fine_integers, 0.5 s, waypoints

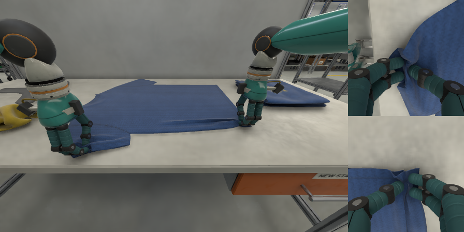R 561 -244 816, 0 -2 -100, -100 -1 0, 6, tips 0 -12 143, 12 11 144, -12 12 144. L 437 245 816, 1 0 -100, 100 -1 1, 6, tips 0 12 143, 12 -11 145, -12 -10 144. Base. Head 0 32. Camera 196 0 1061, 85 0 -53, 0 -100 0
56075,-24392,81567,22294,-22010,216,600,0,-1159,14270,1151,1149,14444,-1152,1153,14423,43726,24532,81589,22222,22103,24,584,0,1237,14321,1152,-1117,14461,-1151,-997,14444,0,0,0,-12,5602

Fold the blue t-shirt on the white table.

56015,-24471,81250,22256,-21975,180,703,0,-957,14266,1151,1086,14465,-1152,1098,14444,43650,24531,81376,22243,22135,-6,1531,0,1566,14447,1151,-1406,14624,-1151,-1467,14589,3,7,1,-14,5601
